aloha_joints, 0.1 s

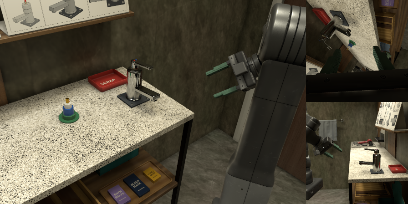R joints 45 19 81 52 91 29, 440 -191 987, 47 65 -60, -81 4 -58, 66. Torso joints 281. Base. Camera -210 382 1471, 72 -40 -56, -44 -90 8
[0.789, 0.334, 1.410, 0.906, 1.593, 0.514, 0.60, 0.281, 0.000, 0.000, 0.000]

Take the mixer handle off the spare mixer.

[0.641, 0.373, 1.279, 0.762, 1.606, 0.384, 0.60, 0.281, 0.000, 0.000, 0.000]
